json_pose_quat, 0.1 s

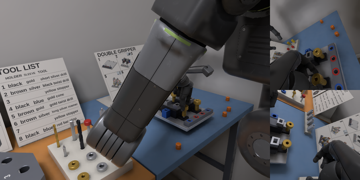R 535 -137 152, 0 0 -100, 25 97 0, 21, tips 15 22 124, 15 73 125, 6 44 74, -10 40 66, -22 39 60. L 325 -9 99, 1 -1 -100, -53 85 -1, 12, tips 13 -28 124, 17 -64 126, 7 -45 70, -10 -42 62, -21 -40 56. Base. Camera -187 456 425, 84 -42 -36, -46 -88 -4
{"right": {"position": [0.535, -0.137, 0.152], "rotation": [0.001, -0.127, -0.992, 0.002], "gripper": 0.021, "thumb": [0.015, 0.022, 0.124], "index": [0.015, 0.073, 0.125], "middle": [0.006, 0.044, 0.074], "ring": [-0.010, 0.040, 0.066], "little": [-0.022, 0.039, 0.060]}, "left": {"position": [0.325, -0.009, 0.099], "rotation": [0.005, -0.275, 0.962, -0.006], "gripper": 0.012, "thumb": [0.013, -0.028, 0.124], "index": [0.017, -0.064, 0.126], "middle": [0.007, -0.045, 0.070], "ring": [-0.010, -0.042, 0.062], "little": [-0.021, -0.040, 0.056]}, "base": [0.000, 0.000, 0.000]}

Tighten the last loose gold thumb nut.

{"right": {"position": [0.536, -0.137, 0.152], "index": [0.015, 0.072, 0.125], "little": [-0.021, 0.039, 0.060]}, "left": {"position": [0.326, -0.008, 0.099], "rotation": [0.006, -0.275, 0.962, -0.005], "gripper": 0.000, "thumb": [0.012, -0.050, 0.118], "index": [0.020, -0.045, 0.119], "middle": [0.007, -0.045, 0.069]}}
